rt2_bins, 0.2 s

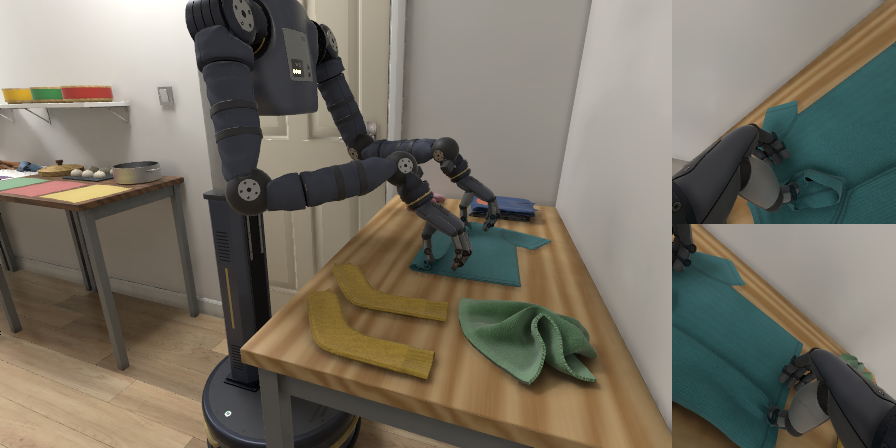R 506 -111 830, -3 0 -100, 100 -1 -3, 35, tips 15 22 124, 21 72 125, 4 72 125, -13 73 122, -28 75 109. L 566 151 830, -3 0 -100, -100 0 3, 36, tips 15 -21 124, 21 -72 125, 4 -72 125, -12 -73 122, -27 -74 109. Base. Camera 569 -894 1172, -35 88 -32, 93 37 -2

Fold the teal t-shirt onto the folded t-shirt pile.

0 135 128 129 128 121 128 160 128 128 128 128 128 128 128 128 128 128 128 128 128 128 128 135 128 128 128 121 128 160 128 128 128 128 128 128 128 128 128 128 128 128 128 128 128 128 128 128
